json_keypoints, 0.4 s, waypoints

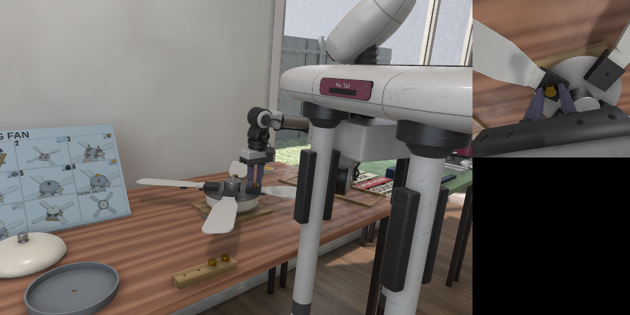R 498 115 107, 4 1 -100, -24 97 0, 28. Base. Camera -510 637 490, 88 -39 -25, -40 -92 4
{"arm": {"points": [493.2, 113.8, 227.0, 503.2, 91.4, 107.1, 491.9, 138.2, 107.0]}, "base": [0.0, 0.0, 0.000]}

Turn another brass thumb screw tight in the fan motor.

{"arm": {"points": [495.2, 111.1, 226.4, 519.2, 107.0, 106.5, 473.9, 123.4, 106.5]}, "base": [-0.1, 0.0, 0.000]}
